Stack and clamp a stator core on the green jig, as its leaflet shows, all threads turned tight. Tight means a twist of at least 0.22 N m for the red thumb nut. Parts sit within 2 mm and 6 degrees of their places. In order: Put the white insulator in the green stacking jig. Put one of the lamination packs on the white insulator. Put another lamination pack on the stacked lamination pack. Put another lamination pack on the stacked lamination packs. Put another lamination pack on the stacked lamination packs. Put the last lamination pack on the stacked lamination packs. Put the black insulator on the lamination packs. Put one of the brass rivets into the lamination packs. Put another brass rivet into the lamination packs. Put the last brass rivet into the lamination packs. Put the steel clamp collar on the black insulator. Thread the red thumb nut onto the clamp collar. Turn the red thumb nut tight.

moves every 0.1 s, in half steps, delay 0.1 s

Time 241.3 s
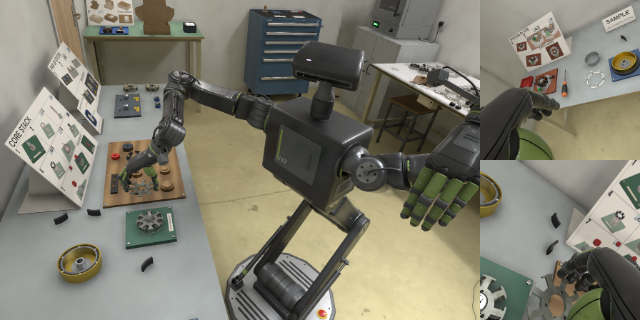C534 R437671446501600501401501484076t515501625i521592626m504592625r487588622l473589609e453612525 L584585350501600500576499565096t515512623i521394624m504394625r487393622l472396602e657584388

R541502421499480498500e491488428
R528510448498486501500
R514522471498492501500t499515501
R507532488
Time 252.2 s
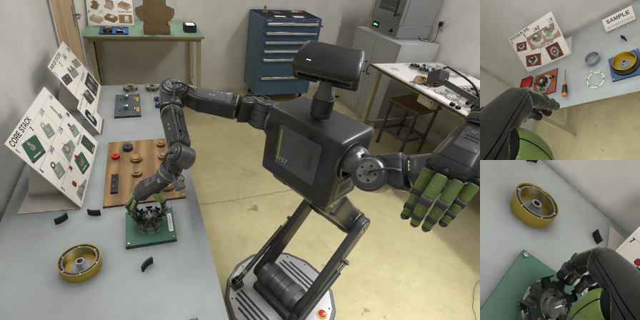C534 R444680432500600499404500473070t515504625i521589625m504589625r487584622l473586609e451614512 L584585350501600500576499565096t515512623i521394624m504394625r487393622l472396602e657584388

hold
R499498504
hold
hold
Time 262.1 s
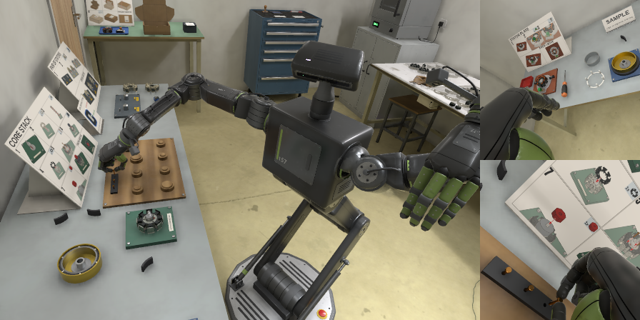C534 R398683489495599513405499468000t517535606i519554608m507544569r490541562l478540556e465622554 L584585351501600500576499565096t515512623i521394624m504394625r487393622l472396602e657584388

R547458440496446495500r500500501e506490505
R561472419496426495500m500500501e499490498
R570486406496414495500t501501500l501499501e492492488
R574496399494410495500e484490475
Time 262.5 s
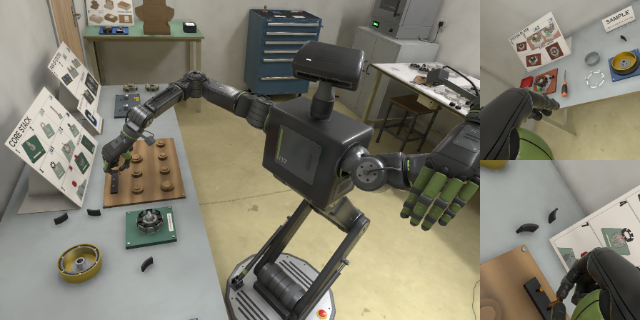C534 R411677473493599508433501425000t517535606i519554608m507543570r490541563l478540556e464620554 L584585351501600500576499565096t515512623i521394624m504394625r487393622l472396602e657584388

R576498398495408497500
R574500399496408499500t500502499
R571500404496412501500
R561500417497426503500
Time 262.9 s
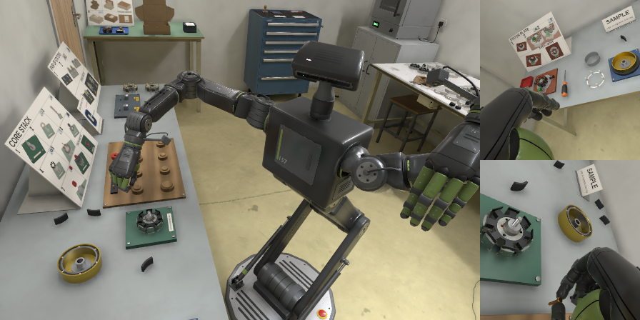C534 R427677451491600499495499400000t518535606i519554608m507543570r490541563l479539557e459619544 L584585351501600500576499565096t515512623i521394624m504394625r487393622l472396602e657584388

R549500435499442502500
R534502459498462501500
R516502478498478501500
R507500494
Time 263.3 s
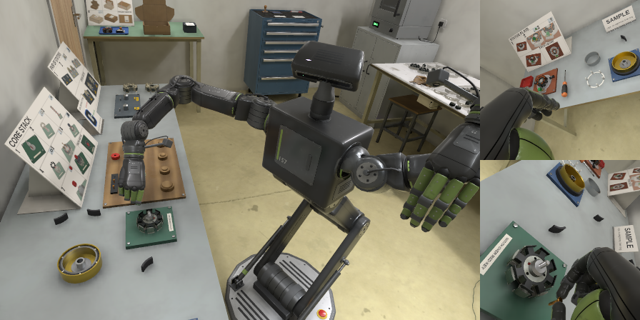C534 R434677441490599495526498404000t517535606i519554608m507543570r490541563l479539557e455619535 L584585350501600500576499565096t515512623i521394624m504394625r487393622l472396602e657584388

hold
hold
hold
R506494486499500496500
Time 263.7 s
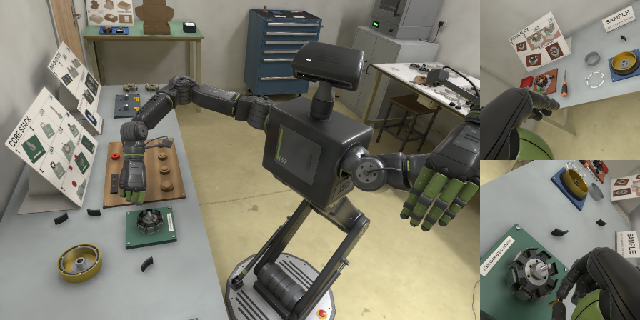C534 R434677441490599495527498404000t517535606i519554608m507543570r490541563l479539557e455619535 L584585350501600500576499565096t515512623i521394624m504394625r487393622l472396602e657584388

R512490471e493488475
R517492459498500494500
R518498455498500492500
R515510466
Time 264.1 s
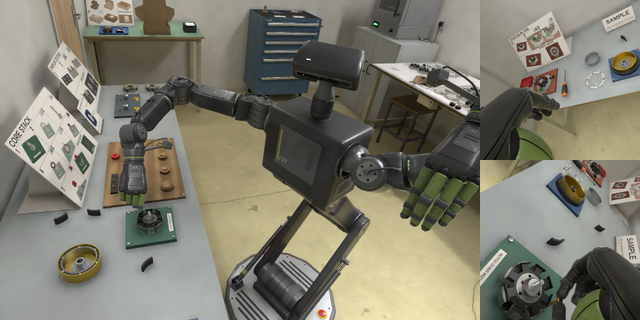C534 R438676432495600494527495404000t517535606i519554608m507543570r490541563l479539557e453618529 L584585350501600500576499565096t515512623i521394624m504394625r487393622l472396602e657584388

R507516483499500498500
R503524495
R501530502
R501522502
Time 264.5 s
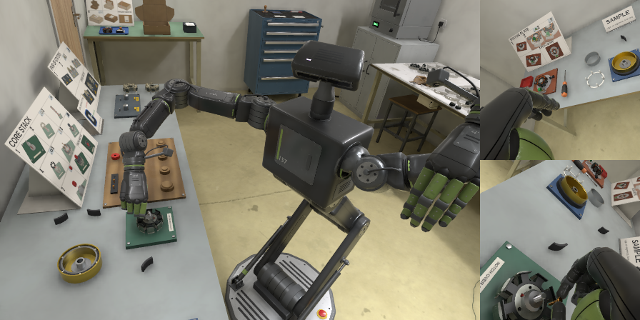C534 R439681430495600494527495404000t517535606i519554608m507543570r490541563l479539557e452620526 L584585350501600500576499565096t515512623i521394624m504394625r487393622l472396602e657584388

R501512502
hold
hold
hold
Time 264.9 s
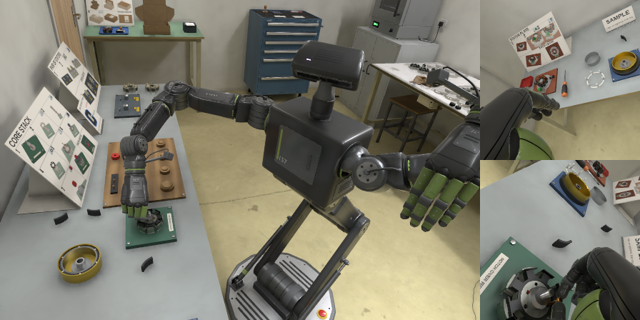C534 R439683430495600494527495404000t517535606i519554608m507543570r490541563l479539557e452621526 L584585350501600500576499565096t515512623i521394624m504394625r487393622l472396602e657584388

hold
hold
R499498502
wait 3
R501502502
R501504502
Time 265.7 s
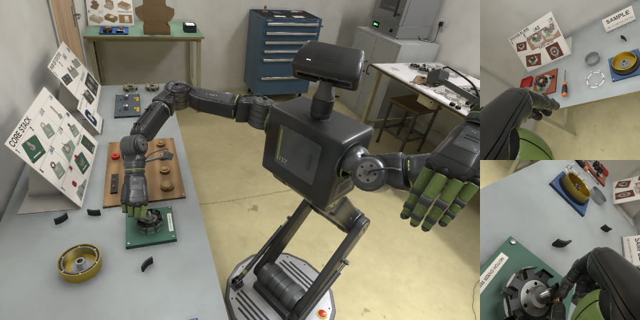C534 R439683430495600493527495404000t517535606i519554608m507543570r490541563l479539557e452621526 L584585350501600500576499565096t515512623i521394624m504394625r487393622l472396602e657584388

R500504500
hold
R499502498
R498502499
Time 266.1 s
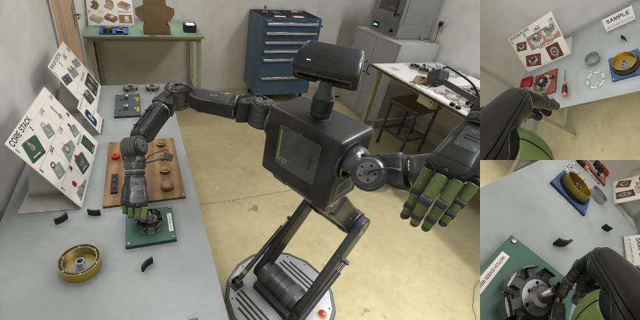C534 R439684430495600494527495404000t517535606i519554608m507543570r490541563l479539557e452621526 L584585350501600500576499565096t515512623i521394624m504394625r487393622l472396602e657584388

hold
R500500500
hold
R501500502
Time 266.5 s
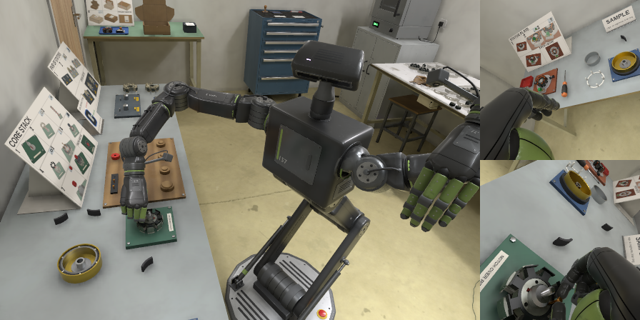C534 R438684430495600494527495404000t517535606i519554608m507543570r490541563l479539557e452622526 L584585350501600500576499565096t515512623i521394624m504394625r487393622l472396602e657584388

hold
hold
R501506502t500501500
R501512502t500501500i500499500
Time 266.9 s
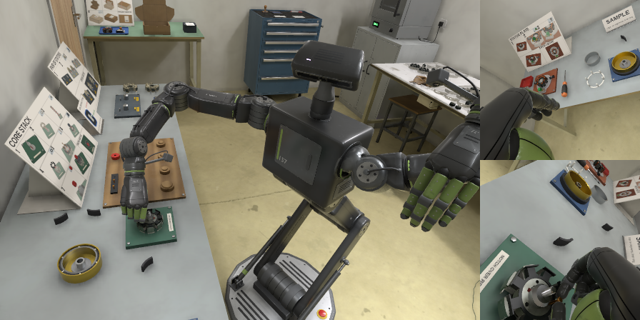C534 R438684430495600493527495404000t517535606i519554608m507543570r490541563l479539557e452622526 L584585350501600500576499565096t515512623i521394624m504394625r487393622l472396602e657584388

R501510502t500499500i500501500
Rt500496501i500503500
Rt500494501i499505500
R501496502i499505500
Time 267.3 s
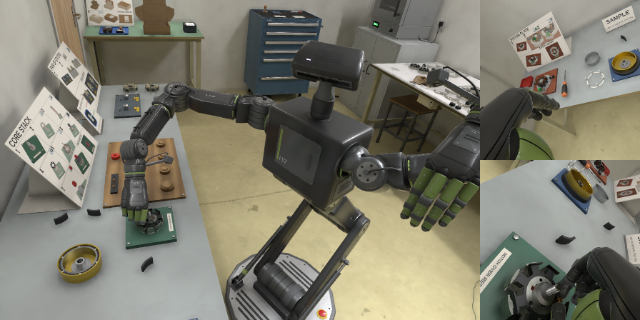C534 R439686430495600493527495404002t517532607i519557608m507544570r490541563l479539557e452623526 L584585350501600500576499565096t515512623i521394624m504394625r487393622l472396602e657584388

R500480500e500488500
R500460500t500498499e502476501
R499448502500502500500t500502499i500503500m500500501r500500501l500500501
R495452510502506499500m500500502r500500502l500500502
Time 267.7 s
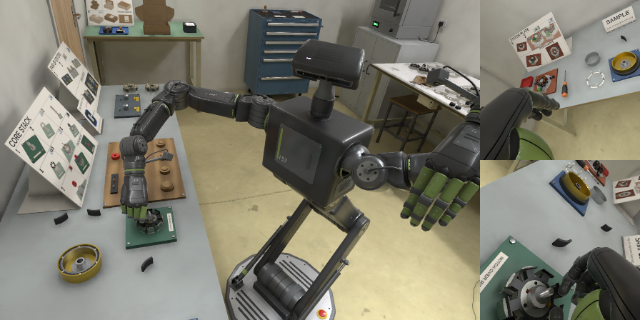C534 R439680430496600494527495404008t517529607i518561608m507544571r490541563l479539557e452619526 L584585350501600501576499565096t515512623i521394624m504394625r487393622l472396602e656584388

R479458527501522498500i500501500
R463478551503544497500t500501500m500500503
R442492578506568498500r500499501l500500501
R427496599506584500500
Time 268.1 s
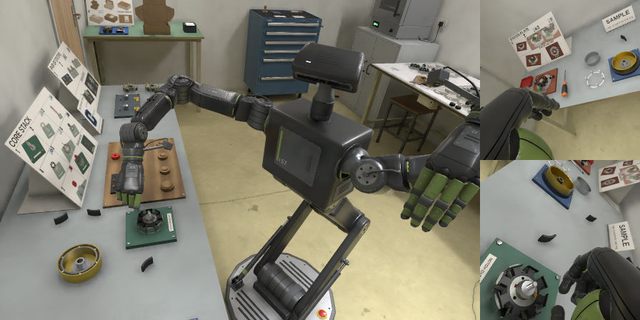C534 R433674438496600497503497400006t517531606i518562608m507543573r490541565l479539559e456616536 L584585350501600500576499565096t515512623i521394624m504394625r487393622l472396602e656584388

R421498607506592500500r500499501e528496567
R419498608507594502500e527494555
R419498606508594506500
R420504603509594508500
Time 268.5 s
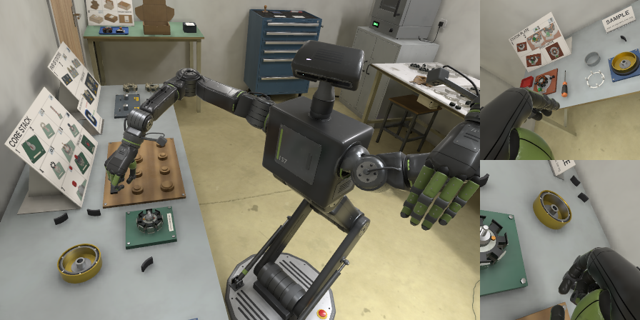C534 R415674461496600505439502421006t517532607i518562608m507543574r490540566l479539560e461616548 L584585351501600500576499565096t515512623i521394624m504394625r487393622l472396602e657584388

R429512592507584508500
R441524576507568508500
R459542552506546507500
R477558528506524505500
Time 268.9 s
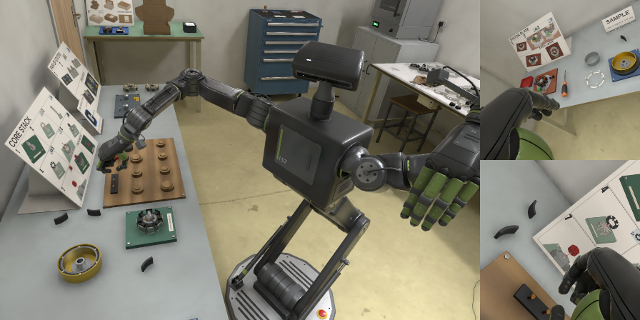C534 R401678480496599512406500466006t517532607i518562608m507543574r490540566l479539560e462618549 L584585351501600500576499565096t515512623i521394624m504394625r487393622l472396602e657584388

R491562511503510503500
R499554502
R500536500
R500516500
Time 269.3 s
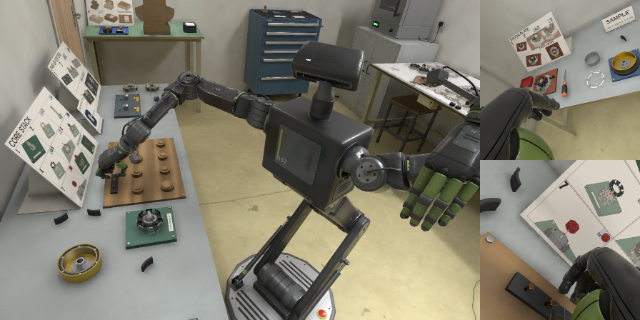C534 R400690482495599514404499473006t517532607i518562608m507543574r490540566l479539560e460620547 L584585351501600500576499565096t515512623i521394624m504394625r487393622l472396602e657584388

R500504500
hold
hold
Rt500505500i500494500
hold
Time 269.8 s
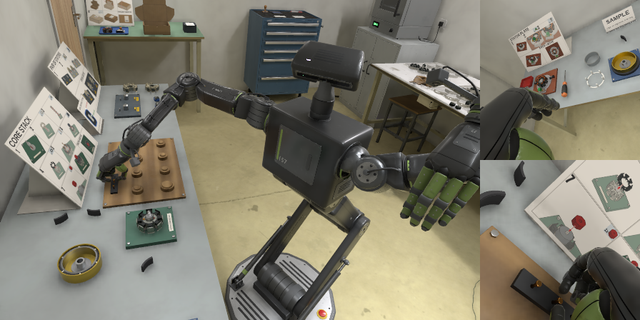C534 R399692482495599514404499473005t517532607i518562608m507543574r490540566l479539560e460620547 L584585351501600500576499565096t515512623i521394624m504394625r487393622l472396602e657584388

R501500498i501494500
Ri501494499
Rt500498500i500499499
Rt500499498i500498498m500500499r500500499l500500499
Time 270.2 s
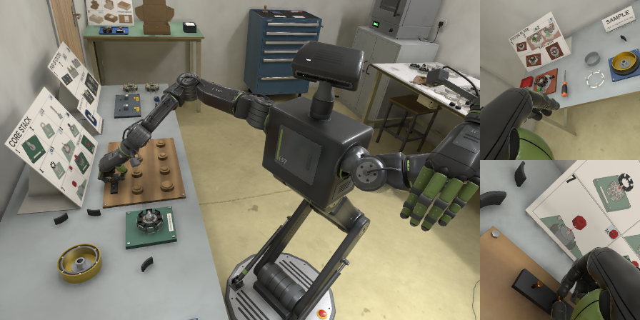C534 R400692482495599514404499473000t517536607i519555609m507543574r490540566l479539560e460620547 L584585351501600500576499565096t515512623i521394624m504394625r487393622l472396602e657584388

Rm500500497r500500497l500500498
Rt501502498i501497499l501500497
Ri500498500m500500497r500500497
Rt500502500m500500497r500501498l501501498
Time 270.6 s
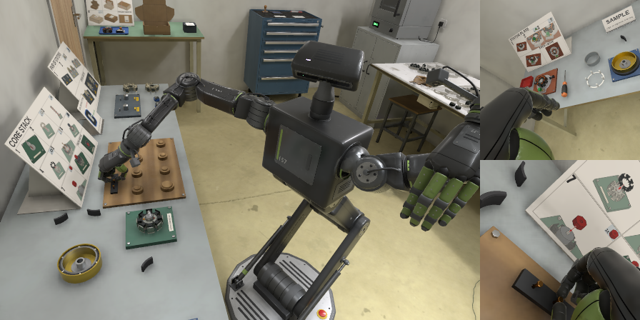C534 R400692482495599514404499473000t518535605i519554607m507543571r490540563l479539557e460620547 L584585351501600500576499565096t515512623i521394624m504394625r487393622l472396602e657584388

Rt500502500
Ri500498499r500501498l500501499
Rl500500499
Rm500500499
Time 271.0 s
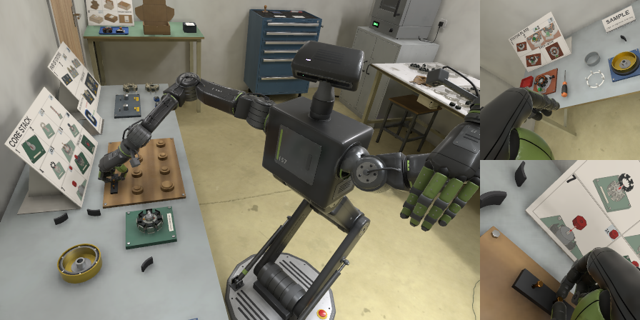C534 R400692482495599514404499473000t518536606i519554608m507544569r490541561l479540556e460620547 L584585351501600500576499565096t515512623i521394624m504394625r487393622l472396602e657584388

hold
hold
R499498502
R499496502t500501500m500500501r499500501
R499496502i500498500l500500501
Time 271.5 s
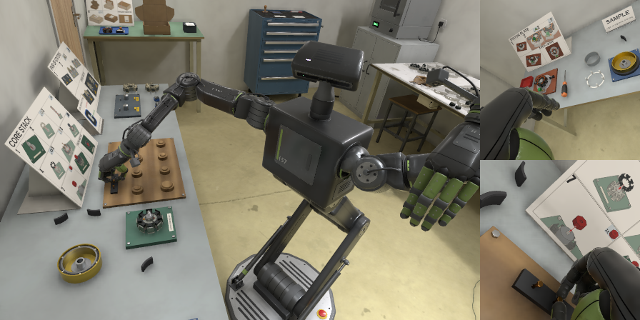C534 R399692482495599514404499473000t518535606i519554608m507544568r490541561l479540555e460621547 L584585351501600500576499565096t515512623i521394624m504394625r487393622l472396602e657584388

R501494502
R501486502m499500501r500500501
R502474499
R511452488499498498500i500499499m500500501r500500501
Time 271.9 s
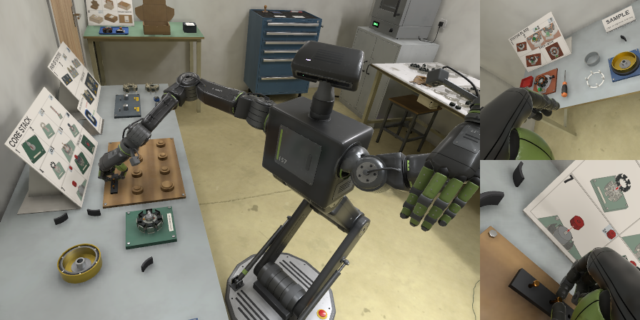C534 R399690483495599514404499472000t517535606i519554609m506543569r490541562l478540556e461620548 L584585351501600500576499565096t515512623i521394624m504394625r487393622l472396602e657584388

R526434474499492498500m500500501l500500501
R551434447499482498500
R571448424499474498500m500500501
R586466410498468499500
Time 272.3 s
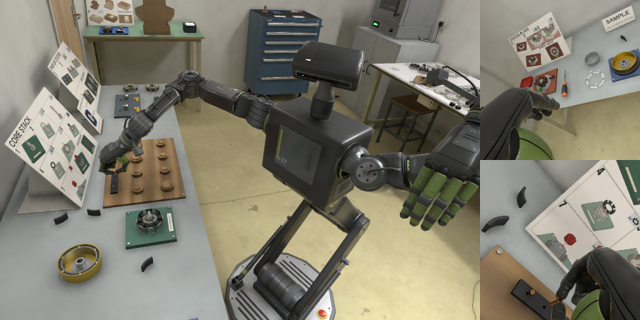C534 R407677475495599513407500464000t517535606i519554608m506543570r490541562l478540557e461617547 L584585351501600500576499565096t515512623i521394624m504394625r487393622l472396602e657584388

R592482404498466499500e483482465
R594492401498464499500e481480456
R590498404498466499500e480480446
R580500418499470498500e481484445
